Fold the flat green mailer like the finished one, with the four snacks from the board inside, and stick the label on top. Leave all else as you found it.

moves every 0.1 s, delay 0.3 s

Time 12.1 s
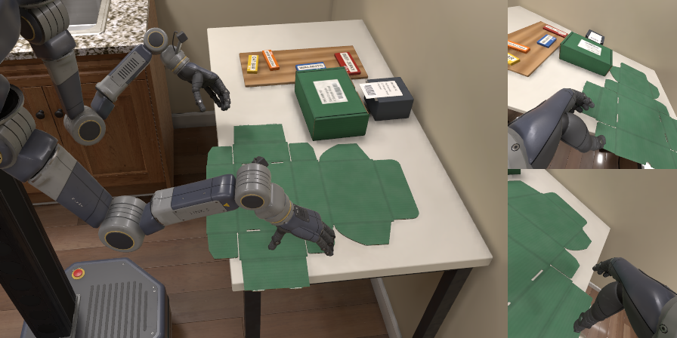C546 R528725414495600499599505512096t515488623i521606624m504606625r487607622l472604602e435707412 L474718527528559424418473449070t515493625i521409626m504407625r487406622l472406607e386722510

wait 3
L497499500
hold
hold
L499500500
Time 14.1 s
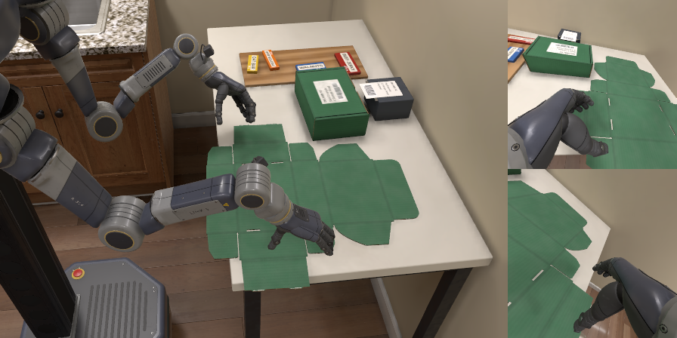C546 R528726414495600499599505512096t515488623i521606624m504606625r487607622l472604602e435707412 L492723517511572431408481466080t515500625i521406626m504406626r487405622l472404607e402718510

L526503506522510499500e522488515
L523502512522509500500e521488516
L520502516521508500500e518488516
L516502517519506500500e514490515
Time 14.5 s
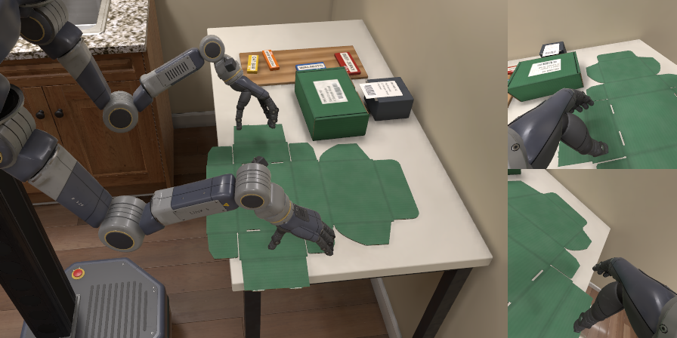C546 R528726414495600499599505512096t515488623i521606624m504606625r487607622l472604602e435707412 L505726515501589454403490479080t515500625i521406626m504406626r487405622l472404607e413713515

L512501517516505500500e511491513
L509500516513504500500e509492511
L505499512509503500500e507494508
L502500507505501500500
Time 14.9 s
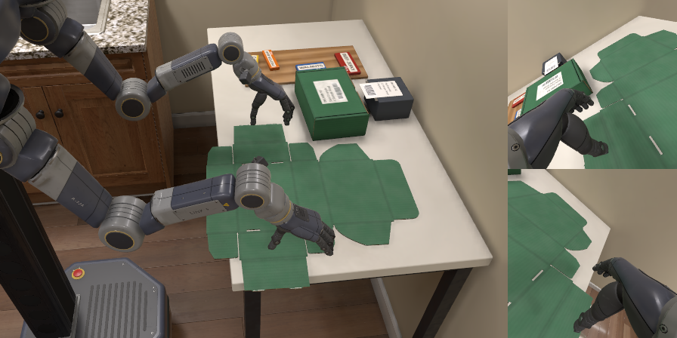C546 R528725414495600499599505512096t515488623i521606624m504606625r487607622l472604602e435707412 L515727523496599485401494489080t515500625i521406626m504406626r487405622l472404607e421708522

hold
hold
hold
hold
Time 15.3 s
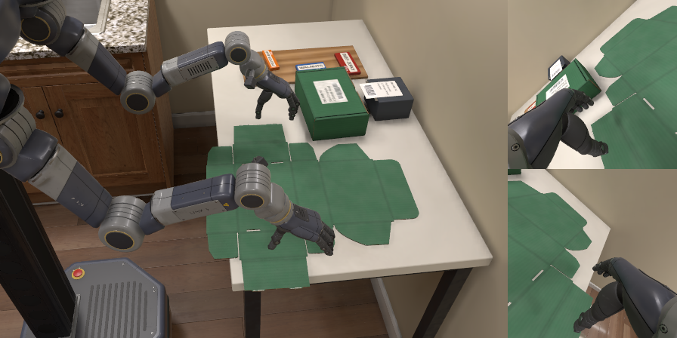C546 R528726414495600499599505512096t515488623i521606624m504606625r487607622l472604602e435707412 L518728529495600499400494492080t515500625i521406626m504406626r487405622l472404607e423706525

R498507500500501500500t500505501i500496501m500495500r500495500l500497502 L499505500
R498515499t500511501i500489501m500488500r500488500l500491504 L499513500
R498524499500502500500t500511503i500494502m500495500r500493500l500495503 L498522499
R497529498500503500500t500503500i500498500m500498500r500499500l501500500 L498527499
R496530499t500503500i500499500m500499500r500498500l500498501 L498525500
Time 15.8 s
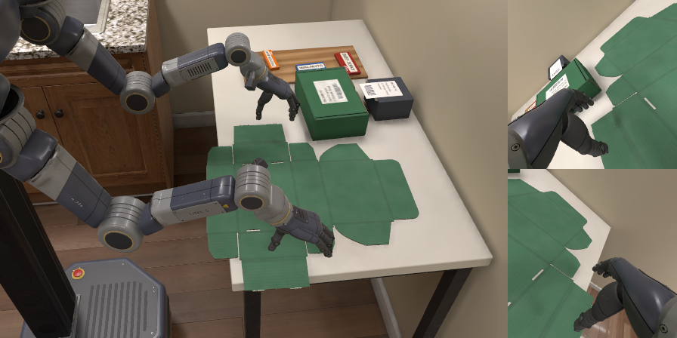C546 R527728414495600499599505512096t515491624i521603625m504603625r488603622l472603603e435707412 L518730529495600499400495492080t515500625i521406626m504406626r487405622l472404607e423706525

R497525499500501500500t500516501i500491501m500494500 L498520500
R497517500500501500500t500500499i500500499m500497500l500499501 L498514500
R497510500t500504500i500499500m500498500l500499500 L496510500
R493505500t501514499i500493500m500495500r500499500 L491505500
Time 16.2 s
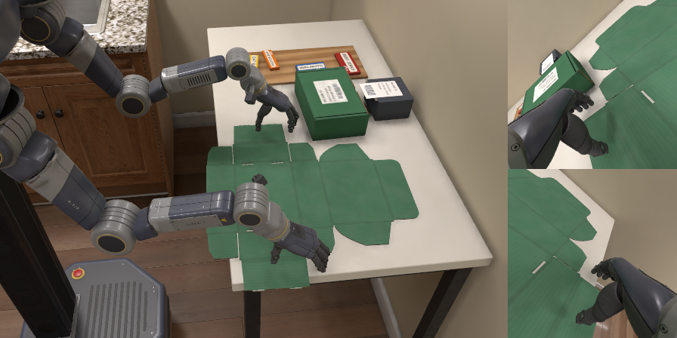C546 R527740413494600500599506509083t515499625i521597626m504598625r488597622l472598606e430711413 L518740528495600499400495492080t515500625i521406626m504406626r487405622l472404607e420709525

R487503499t500496499i500499499m500500501 L484503499
R480503499500499501500m500499500 L475502499m500503500
R475503499500498501500t499485499i500504499m500501500 L468502498500499501500
R472503498500498502500t500494499 L465502498500498502500m500504500
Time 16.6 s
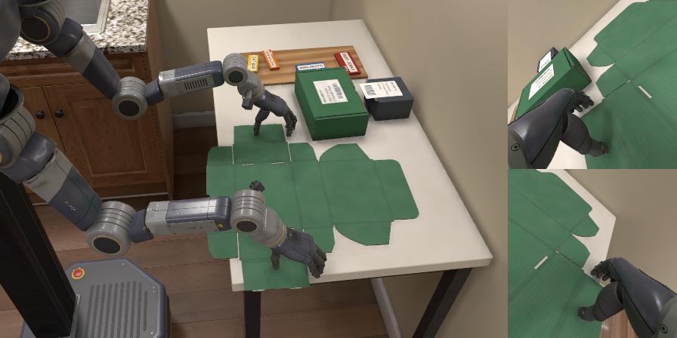C546 R525744413496600500600504508066t516512625i521591626m504594625r488595622l473593608e428712413 L516743528496600500400496492081t515500625i521406626m504403625r487405622l472404607e417711525

R472502498500498502500t500499500m500497501 L466502498500498502500
R477502499500498502500m500496501 L472502499500498502500m500503501
R484502499 L479502499m500503501
R491502500m500495500 L488502499
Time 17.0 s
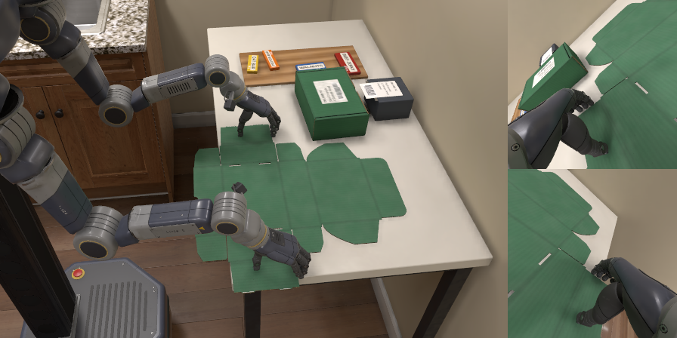C546 R515744412496600499599504510082t515499624i521595625m504597625r488595622l473592608e420717413 L503744527496600500401496490081t515500625i521405625m504405625r487405622l472404607e407717524

R495503500i500499501
Li499501500
Rm500496501 Lm500504501
R497500500t500504500i500501500m500493501r500496500l500495501 L497500500
